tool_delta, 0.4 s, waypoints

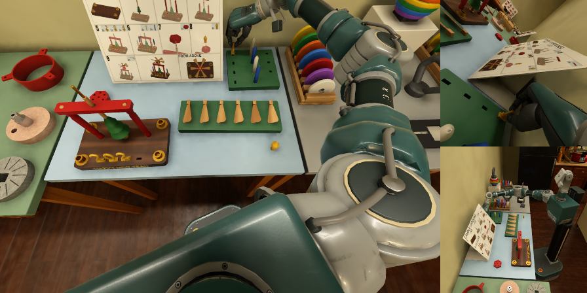R 52 436 630, -17 96 20, -98 -17 1, 0, tips 15 38 124, 16 56 125, 6 44 71, -10 40 63, -21 39 57. Base. Camera 1326, 0 91 41, 100 0 0

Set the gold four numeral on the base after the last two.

R522492480498502492500t500503499i500498499m500500500r500500500l500500500 B500500500
